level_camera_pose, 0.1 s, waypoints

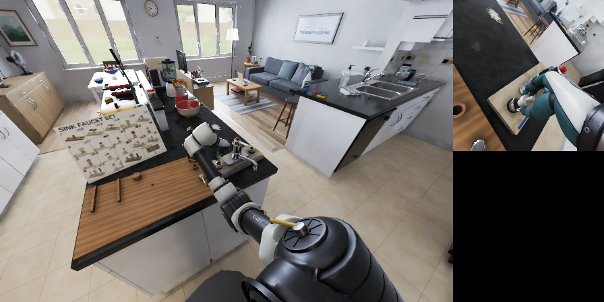R -38 515 599, 0 100 0, 55 0 83, 21, tips 15 26 124, 24 62 125, 6 62 125, -10 43 56, -22 41 51. Base. Head -42 38. Camera 624, 0 63 78, 100 0 0
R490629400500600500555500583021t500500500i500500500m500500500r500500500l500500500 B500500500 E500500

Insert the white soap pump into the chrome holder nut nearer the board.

R490632400500600500555500584006t501512497i499494498m500493497l501499501 E502501
